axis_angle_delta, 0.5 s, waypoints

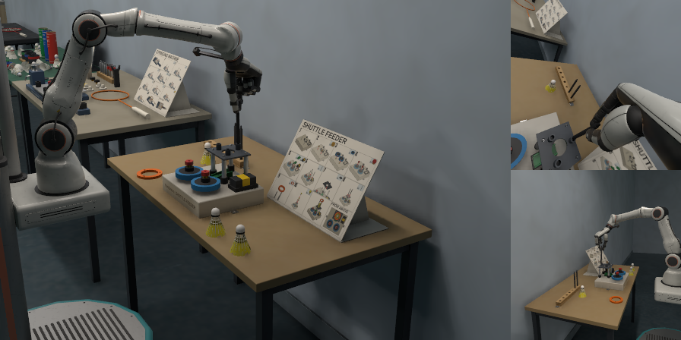R 661 -109 317, 1 1 -100, 79 61 2, 0, tips 22 49 177, 23 77 178, 9 63 92, -14 61 82, -31 58 74. Base. Camera -409 -1990 875, 49 80 -35, 86 -52 0

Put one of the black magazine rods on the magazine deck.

position: 0.2 0.0 -1.5; rotation: 0.49 0.87 -0.03 0.5; thumb: 0.1 0.7 -0.2; index: 0.1 -0.6 -0.2; middle: 0.0 -0.1 0.1; ring: 0.0 0.0 0.0; little: 0.1 0.0 0.0
base: 0.0 0.0 0.0
